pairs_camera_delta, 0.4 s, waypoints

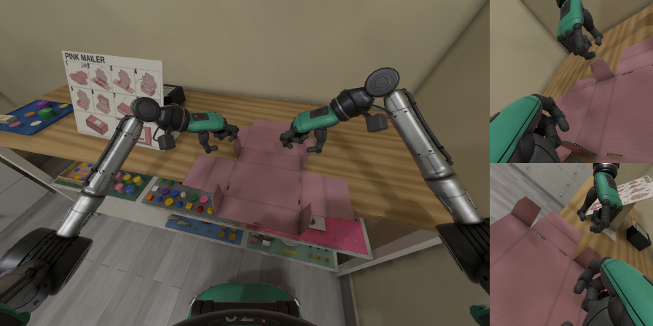R 155 -35 468, -3 65 76, -97 -20 14, 23, tips 16 21 106, 17 73 108, 6 43 74, -10 39 65, -21 39 59. L -63 -53 500, 27 52 81, -88 48 -1, 22, tips 17 -21 106, 17 -72 107, 7 -44 74, -10 -41 66, -21 -39 59. Base. Head 0 41. Camera 440, 0 -66 -75

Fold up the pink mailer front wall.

R: position x=+0 y=+1 z=-6 rotation rx=-0.5 ry=+0.0 rz=-1.2 grip=+7 thumb thumb_x=+0 thumb_y=-5 thumb_z=+1 index index_x=+0 index_y=+4 index_z=+0 middle middle_x=+0 middle_y=+0 middle_z=+0 ring ring_x=+0 ring_y=+1 ring_z=+0 little little_x=+0 little_y=+0 little_z=+1 | L: position x=-71 y=+34 z=-39 rotation rx=+0.2 ry=-6.9 rz=-11.5 grip=+7 thumb thumb_x=-1 thumb_y=+5 thumb_z=+0 index index_x=-1 index_y=-5 index_z=+0 middle middle_x=+0 middle_y=+0 middle_z=+0 ring ring_x=+0 ring_y=+0 ring_z=+0 little little_x=+0 little_y=+0 little_z=+0 | base forward=+0 left=+0 turn_left=+0.0 | head pan=-0.1 tilt=+0.0
